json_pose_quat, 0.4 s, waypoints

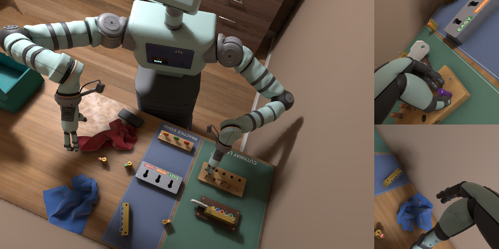R 501 -229 300, 0 0 -100, 100 0 0, 81, tips 13 -10 103, 18 89 104, 3 90 105. L 465 233 45, 0 0 -100, -96 26 0, 21, tips 13 -23 105, 20 -56 105, 6 -57 105. Base. Camera 768 46 975, -46 7 -89, -9 99 12
{"right": {"position": [0.501, -0.229, 0.300], "rotation": [0.001, -0.707, -0.707, 0.001], "gripper": 0.081, "thumb": [0.013, -0.010, 0.103], "index": [0.018, 0.089, 0.104], "middle": [0.003, 0.090, 0.105]}, "left": {"position": [0.465, 0.233, 0.045], "rotation": [0.001, -0.606, 0.795, 0.000], "gripper": 0.021, "thumb": [0.013, -0.023, 0.105], "index": [0.020, -0.056, 0.105], "middle": [0.006, -0.057, 0.105]}, "base": [0.000, 0.000, 0.000]}

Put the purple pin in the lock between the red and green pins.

{"right": {"position": [0.501, -0.229, 0.301], "rotation": [0.001, -0.707, -0.707, 0.000]}, "left": {"position": [0.466, 0.233, 0.045], "gripper": 0.015, "thumb": [0.013, -0.028, 0.105], "index": [0.020, -0.051, 0.105], "middle": [0.006, -0.052, 0.105]}}
